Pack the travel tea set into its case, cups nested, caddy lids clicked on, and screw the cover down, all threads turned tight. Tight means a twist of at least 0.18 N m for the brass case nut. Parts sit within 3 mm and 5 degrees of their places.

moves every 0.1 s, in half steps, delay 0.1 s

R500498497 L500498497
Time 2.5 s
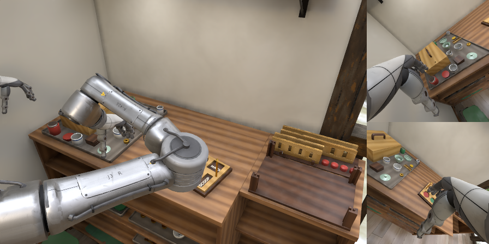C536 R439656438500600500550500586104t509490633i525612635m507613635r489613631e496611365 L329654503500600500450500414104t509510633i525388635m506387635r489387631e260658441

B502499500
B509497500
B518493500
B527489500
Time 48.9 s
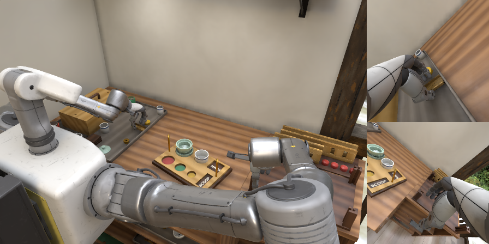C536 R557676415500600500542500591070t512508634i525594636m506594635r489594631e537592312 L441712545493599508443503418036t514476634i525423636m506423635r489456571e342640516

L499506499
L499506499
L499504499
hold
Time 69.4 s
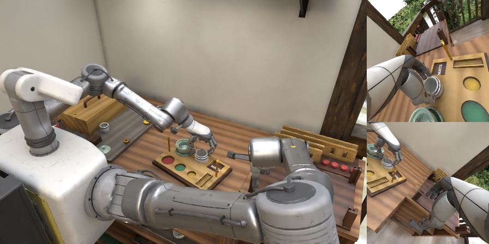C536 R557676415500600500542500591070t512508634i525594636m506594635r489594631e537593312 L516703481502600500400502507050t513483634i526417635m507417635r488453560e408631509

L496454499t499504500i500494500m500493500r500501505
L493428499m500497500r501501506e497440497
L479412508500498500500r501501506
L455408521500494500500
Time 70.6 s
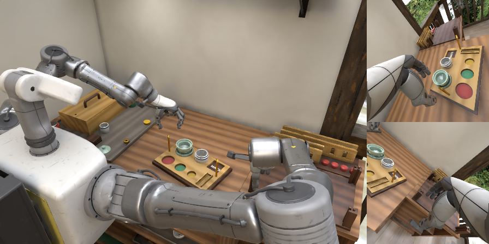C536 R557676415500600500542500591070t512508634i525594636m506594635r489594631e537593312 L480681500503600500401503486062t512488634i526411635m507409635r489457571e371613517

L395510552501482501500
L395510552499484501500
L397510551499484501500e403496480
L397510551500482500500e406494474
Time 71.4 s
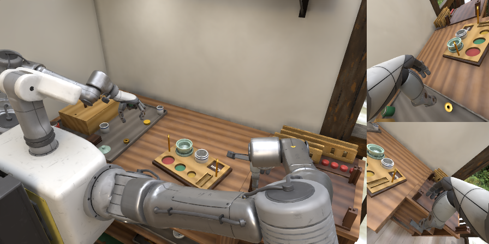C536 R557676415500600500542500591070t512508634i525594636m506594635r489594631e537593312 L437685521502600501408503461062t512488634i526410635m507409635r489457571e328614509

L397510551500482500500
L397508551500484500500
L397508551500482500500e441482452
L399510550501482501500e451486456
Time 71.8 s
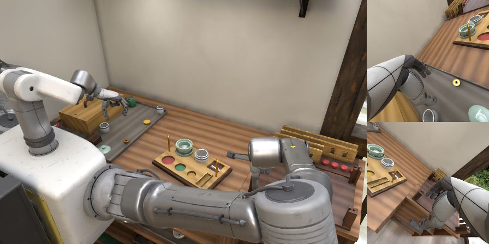C536 R557676415500600500542500591070t512508634i525594636m506594635r489594631e537593312 L416688532503600501413503450062t512488634i526410635m507409635r489457571e311613499

L415524543501484501500
L436550530499490501500
L461560518499494501500
L485550507
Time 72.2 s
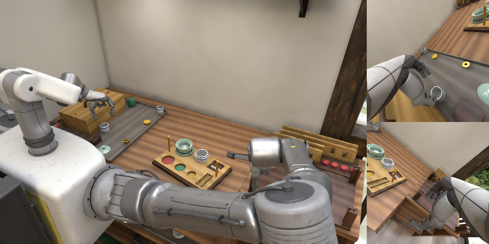C536 R556676415500600500542500591070t512508634i525594636m506594635r489594631e537593312 L399695541502600501419502442062t512488634i526410635m507409635r489457571e302613492

L497530500
hold
hold
hold
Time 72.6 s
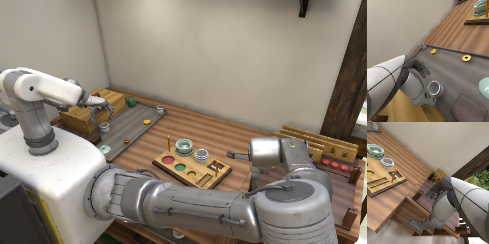C536 R557676415500600500542500591070t512508634i525594636m506594635r489594631e537593312 L399701541502600501419502441062t512488634i526410635m507409635r489457571e302616493

hold
L499512499t500498500i500501500m500501500
L499526499t500494500i499503500m500503500r500500499
L499534499t500499500i500501500m500501500r500500501
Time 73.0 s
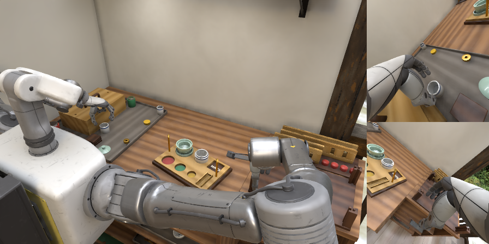C536 R557676415500600500542500591070t512508634i525594636m506594635r489594631e537593312 L399702541502600501419502441061t512487634i526411635m507410635r489457571e303616493

L499530499m500501500
L500520497r500500501
hold
hold
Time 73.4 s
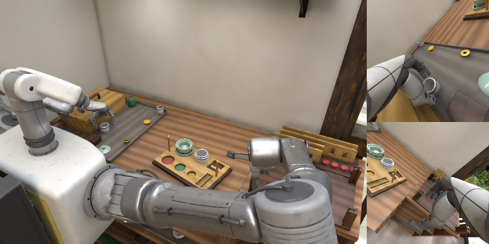C536 R556676415500600500542500591070t512508634i525594636m506594635r489594631e537593312 L399708541502600501419502441059t512487634i526412635m507411635r489457572e303620495

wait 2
Lt500498500i500502500m500502500
Lt501495500i500505500m500505500
Lm500505500
Lt501495500i500505500m500505500
Lt501496500i500505500m500505500
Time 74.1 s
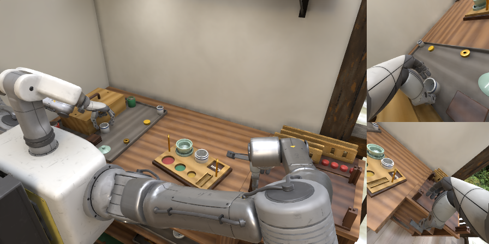C536 R557676415500600500542500591070t512508634i525594636m506594635r489594631e537593312 L399708541502600501419502441051t513483634i526416635m507415635r489457572e303620495

Lt501496500i500505500m500505500
Li500505500m500505500
Lt501497500i500505500m500505500
L499498499t501496500i500505500m500505500
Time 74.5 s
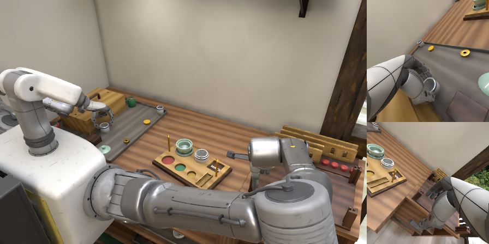C536 R557676415500600500542500591070t512508634i525594636m506594635r489594631e537593312 L399708541502600501419502441041t514479634i526422635m507421636r489457572e303620495

Lt500501500i500505500m500500499
Lt500499500i500501500m500502499
Lt501493499i499502499m500504499r500500498
Lt501486498i499504499m500506499r500500497
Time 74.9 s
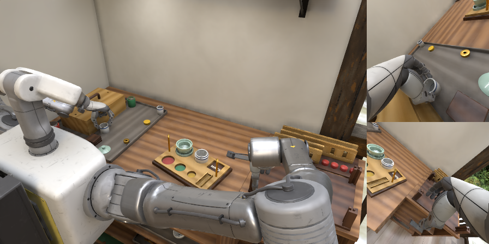C536 R557676415500600500542500591070t512508634i525594636m506594635r489594631e537593312 L399708541502600501419502441040t514480634i526426636m507423635r489457572e303620495

Lt501488498i499504499r500500497
L499496499t501489498i499505499m500506498r500500497
L499486499t501489498r500500497
L499470499t501489498r500500497
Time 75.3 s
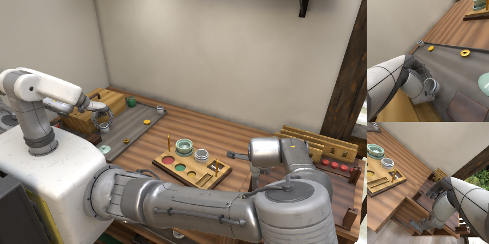C536 R557676415500600500542500591070t512508634i525594636m506594635r489594631e537593312 L399708541502600501419502441037t514478634i526425635m507424635r489457568e303620495

L501444496t501489498m500507498r500500497
L507422493t501488498r500499497
L525408485500496500500t501487498i500506499r500499497
L546408475500494500500t501487498r500499497e517466505
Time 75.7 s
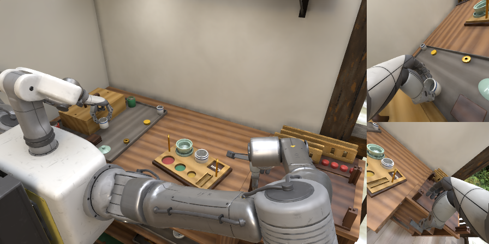C536 R556676415500600500542500591070t512508634i525594636m506594635r489594631e537593312 L399697541502600501419502441037t514478634i525425635m507424635r489457564e302615492

L567426464500492500500t501486498i499507499m499508498
L584446456500490500500t501485497r500499498
L595468450500488500500t501485497
L601480447500488500500t501485497r500498499
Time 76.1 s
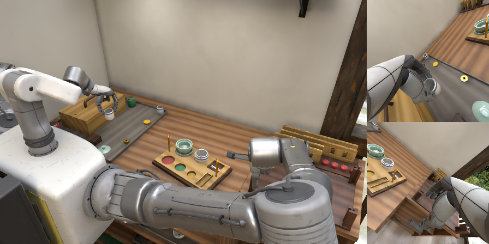C536 R557676415500600500542500591070t512508634i525594636m506594635r489594631e537593312 L412682534502600501423502437037t514478634i526426636m506424635r489455561e308610496

L601486447500488500500t501485497e595506560
L601486447500488500500t501485497i499507498e603504557
L601484447501488499500t500485497e612504551
L601486447501488499500t500485497e617504545
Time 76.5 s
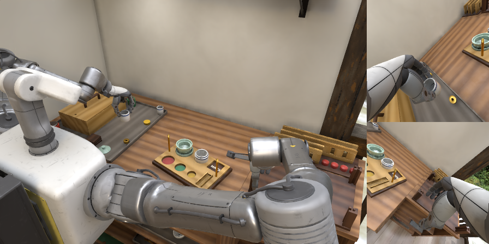C536 R557676415500600500542500591070t512508634i525594636m506594635r489594631e537593312 L433679523501600501429502430037t514478634i526426636m506424636r489453560e326612508

L599486448500490500500t500485497e623500537
L598486447500490500500t500485497e627494527
L598486447501488499500t500485497
L598486447501488499500t500485497
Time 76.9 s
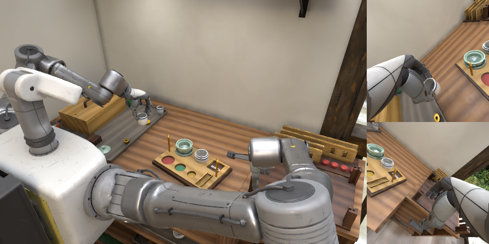C536 R557676415500600500542500591070t512508634i525594636m506594635r489594631e537593312 L455676512501600502435502424037t514478634i526426635m506424636r489453560e352611515

L599486445500488500500t500485497
L599486448500488500500t500485497e633492488
L599486448501488499500t500485497e628488479
L598486447500488497500t500485497e622490470
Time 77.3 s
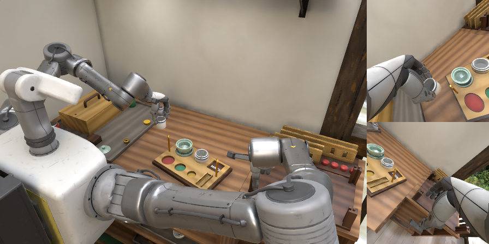C536 R557676415500600500542500591070t512508634i525594636m506594635r489594631e537593312 L476673502501600502442502418037t514478634i525426635m506424636r489453560e379610515

L598486447500488497500t500485497e618494463
L596486448501488499500t500485497e616498456
L595496450500488500500t499485497e615504449
L592512450500490500500t499485497e606514447
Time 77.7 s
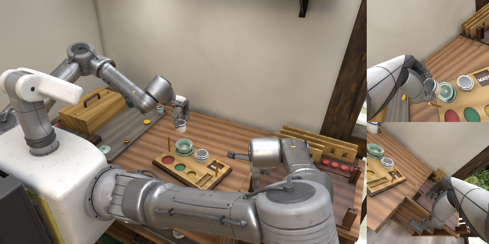C536 R557676415500600500542500591070t512508634i525594636m506594635r489594631e537593312 L498671491501600502450502413037t514478634i525426635m506424636r489453560e404608508

L578540459501492499500t499485497e589530453
L559566467500492497500t499485497
L534580482t499485497
L513578493t499485497
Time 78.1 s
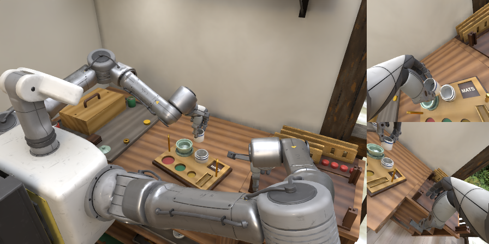C536 R557676415500600500542500591070t512508634i525594636m506594635r489594631e537593312 L515679482500600502456502410037t514478634i525426635m506424636r489453560e424613498

L500562500501500499500t499485497
L496540502t499486497
L496518499t499486497
Lt499485497
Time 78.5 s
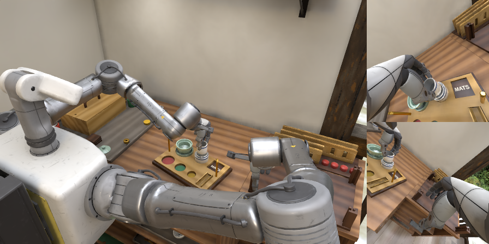C536 R557676415500600500542500591070t512508634i525594636m506594635r489594631e537593312 L517692481501600502457502410037t514478634i525426635m506424636r489453560e427623497

Lt499485497i499506499
Lt499485497
Lt498485497
L497498500t498485497
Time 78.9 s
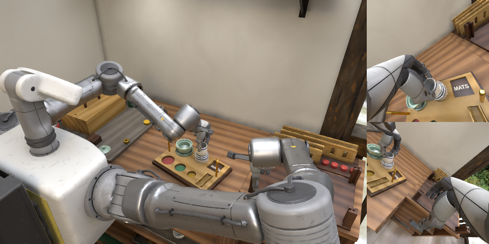C536 R557676415500600500542500591070t512508634i525594636m506594635r489594631e537593312 L517693481501600502457503410037t514478634i525426636m506424636r489453560e427623497

L496498502t498485497
Lt498485497m501508497
Lt498485497
Lt498485497
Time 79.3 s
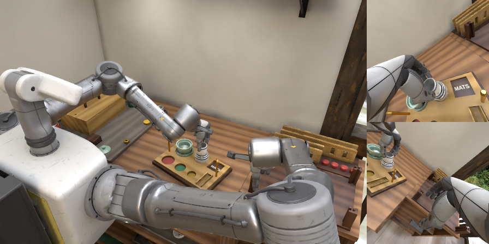C536 R557676415500600500542500591070t512508634i525594636m506594635r489594631e537593312 L517693481501600502457502410037t514478634i525426636m507424635r489453560e427623497

Lt498485497
Lt498485497
Lt498485497
L497500500t498485497
L496502502t498485497e501498499
L497506500t498485497
L497510500t498485497
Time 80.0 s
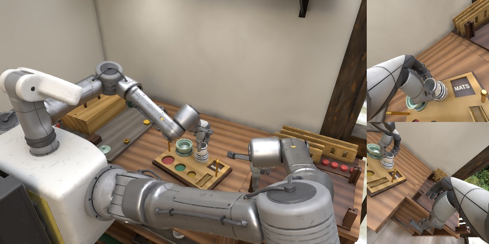C536 R557676415500600500542500591070t512508634i525594636m506594635r489594631e537593312 L517693481501600502457502410037t514478634i525426636m507424635r489453560e427623497

L497514500t498485497
L497516500t498485497i500506498
L499516499t498485497
L499514499t498485497
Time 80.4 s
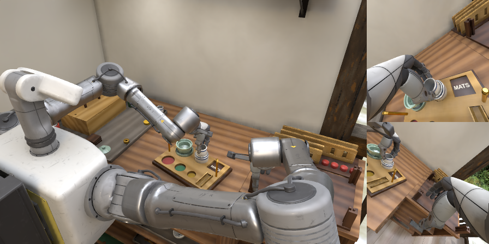C536 R557676415500600500542500591070t512508634i525594636m506594635r489594631e537593312 L517697481501600502457502410037t514478634i526426635m507424635r489453560e427625497

L496514499t498485497
L496514499t498485497i499505499
L496514499t498485497
L497508500t498485497
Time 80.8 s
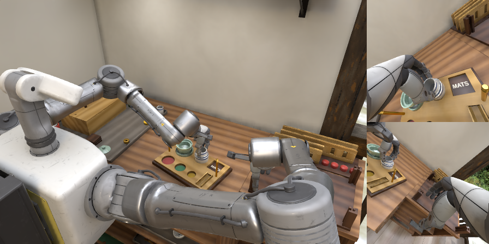C536 R557676415500600500542500591070t512508634i525594636m506594635r489594631e537593312 L517700481501600502457502410037t514478634i526426635m507424635r489453560e427627497

Lt498485497
Lt498485497
Lt498485497
Lt498485497
Lt499493499i499503500m500504499
Lt500501500i500501500m500501500
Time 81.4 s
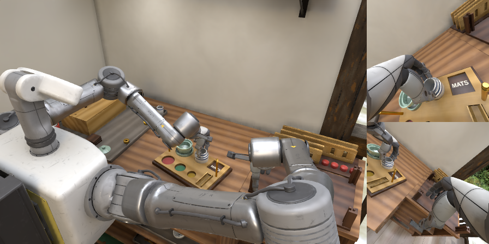C536 R557676415500600500542500591070t512508634i525594636m506594635r489594631e537593312 L517701481501600502457502410037t514478634i526426635m507424635r489453560e427628497

Li500499500m500499500
hold
Lt500500499i500498500m500499500
Lt500501500m500499500
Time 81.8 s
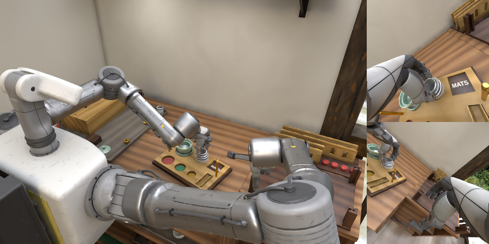C536 R557676415500600500542500591070t512508634i525594636m506594635r489594631e537593312 L517701481501600502457502410040t514480634i526424635m508423635r489453560e427628497

L499492499t499504500i500495500m500495500
L499480499t499506500i500491500m500491500r500502505
L493462504t499504500r500503507e494476503
L488442516t500501500i499495500m499496500r500503507e482458510
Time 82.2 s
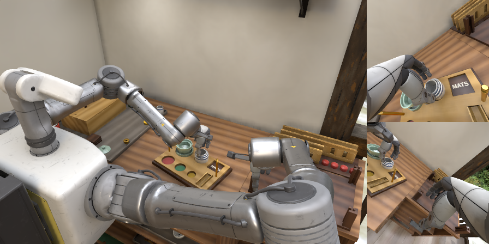C536 R557676415500600500542500591070t512508634i525594636m506594635r489594631e537593312 L517699481501600502457503410052t513484634i526417635m508416635r489455563e427627497

L477444539r500501506
L462466569
L451490589r500500503
L449500597e434498540
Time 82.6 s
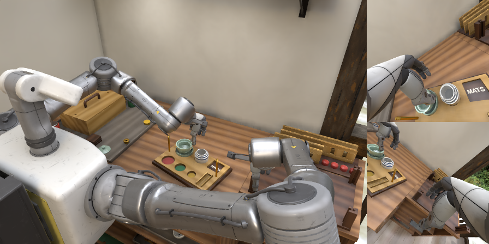C536 R557676415500600500542500591070t512508634i525594636m506594635r489594631e537593312 L511690492501600502457503410054t513485634i525415635m507414636r489457570e420621501

L448502595e436498535
L450502593e437500531
L448502592e437502528
L448502595
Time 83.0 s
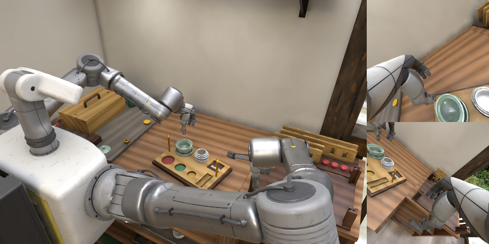C536 R557676415500600500542500591070t512508634i525594636m506594635r489594631e537593312 L501691512501600502457502410054t513484634i525415635m507414636r489457571e406620509

L448502595
L448504595
L448500595e447504515
L448500595e452504512
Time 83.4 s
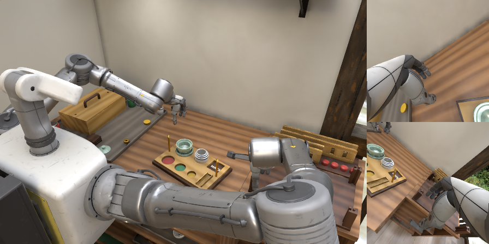C536 R557676415500600500542500591070t512508634i525594636m506594635r489594631e537593312 L491692532501600502457502410054t513484634i525415635m507414636r489457571e393621515

L448500595e455502510
L448502595e459504508
L448502595e463506507
L448502595e468508505
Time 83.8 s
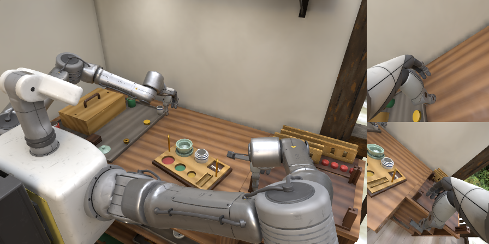C536 R557676415500600500542500591070t512508634i525594636m506594635r489594631e536593312 L480692552501600502457502410054t513484634i525415635m507414636r489457571e382622517

L448502595e476514505
L450500593e480512503
L454506586e487512502
L459520572
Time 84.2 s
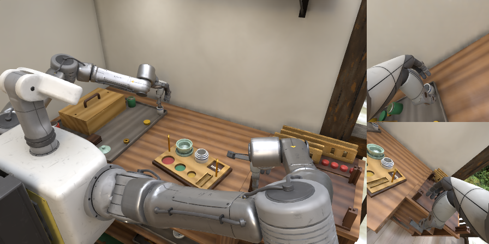C536 R557676415500600500542500591070t512508634i525594636m506594635r489594631e536593312 L470693572501600502457502410054t513484634i525415635m507414636r489457571e376623518

L471528547
L486530520
L496522502
hold
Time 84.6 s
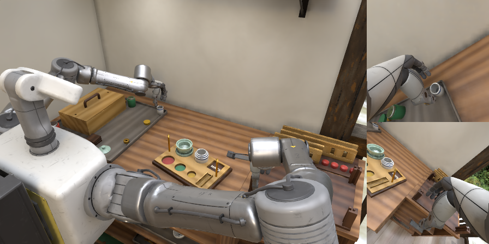C536 R557676415500600500542500591070t512508634i525594636m506594635r489594631e537593312 L466699581501600502457502410054t513484634i525415635m507414636r489457571e375627518

L499500499
hold
hold
L496504499t500498500i500501500m500501500
L496512499t500493499i500503499m500504499r500500499
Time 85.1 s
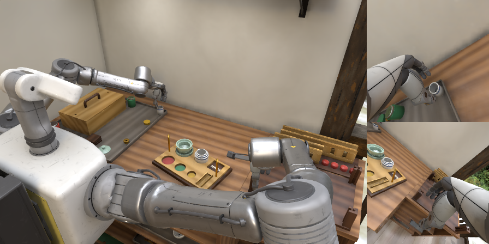C536 R557676415500600500542500591070t512508634i525594636m506594635r489594631e537593312 L466700581501600502457502410054t513484634i525415635m507414636r489457571e376628518

L496524499t500498500i500501500m500501500r500499500
L497530500t500501500
L497528500m500499500r500500501
L499518499
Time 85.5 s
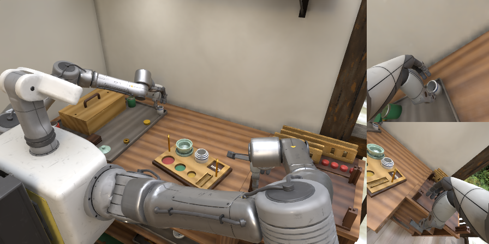C536 R557676415500600500542500591070t512508634i525594636m506594635r489594631e537593312 L466705581501600502457502410050t513481634i525416635m507416635r489456571e376631518

L497508497
hold
hold
hold
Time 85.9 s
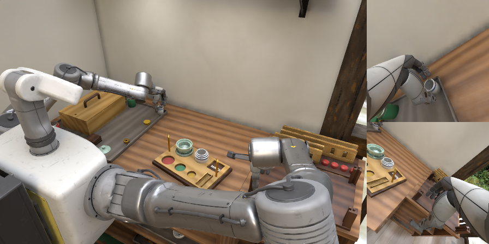C536 R557676415500600500542500591070t512508634i525594636m506594635r489594631e536593312 L466707581501600502457502410051t513483634i525416635m507415635r489457572e376633518

Lt501497500i500503500m500503500
Lt501495500i500505500m500505500
Li500505500
Lt501496500i500505500m500504500
Lt501497500i500505500m500504500
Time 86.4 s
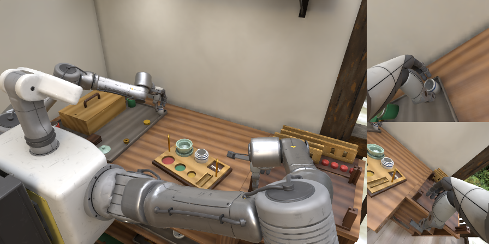C536 R557676415500600500542500591070t512508634i525594636m506594635r489594631e537593312 L466707581501600502457502410042t514479634i525421635m507420635r489457572e376633518

Lt500497500i500505500m500504500
Lt500497500i500505500m500504500
Lt501497500i500505500m500504500
Lt501497500i500505500m500504500
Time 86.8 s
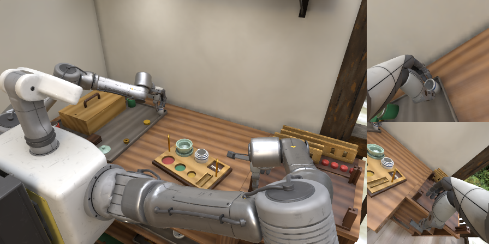C536 R557676415500600500542500591070t512508634i525594636m506594635r489594631e537593312 L466707581501600502457502410033t514476634i525427635m506425635r489457572e376633518

Lt500501500i500501500m500504500
Li500499500m500504500
Lt500497500i500502500m501500500
Lt501491499i500505499m500501499r500500498
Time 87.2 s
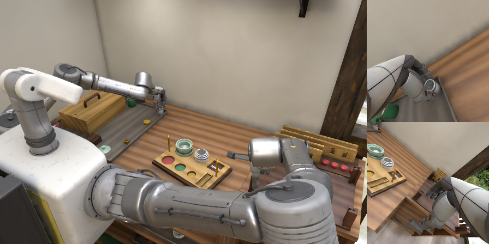C536 R557676415500600500542500591070t512508634i525594636m506594635r489594631e537593312 L466707581501600502457502410032t514477634i526428636m507429635r489457572e376633518

Lt501489499i499506499m500502499r500500497
L497492500t501492499i499504499r500500497
L497480500t501492499i499505499m500504499r500500497
Re506506503 L501460493t501490497i499506498r500500497e503474500
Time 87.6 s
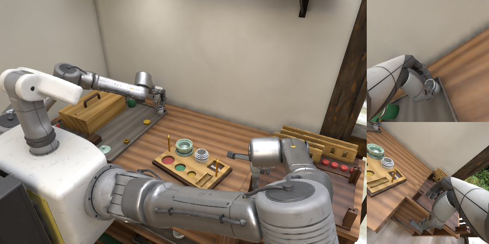C536 R557676415500600500542500591070t512508634i525594636m506594635r489594631e537593312 L466706581501600502457502410030t514474634i526429636m507428635r489457569e376633518

L507442481501498499500t501490497r500500497e501462499
L519438457t501487497i499508498m500506498r500500497
L532454429500496500500t501487498r500499497
L543472408499494501500t501487498i499509498m500507498r500499497
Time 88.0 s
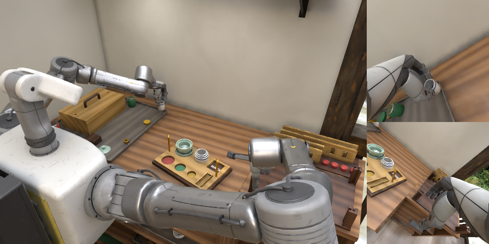C536 R557676415500600500542500591070t512508634i525594636m506594635r489594631e536593312 L469696575502600503458504409029t515474634i526429636m507428635r489456565e375626518

L547480401499494501500t501485497i499509498r500499497e535484495
L549482400500494500500t501484497e539484493
L549482400500496500500t501484496r500499498e544486492
L549484400497496500500t501484497e551490490
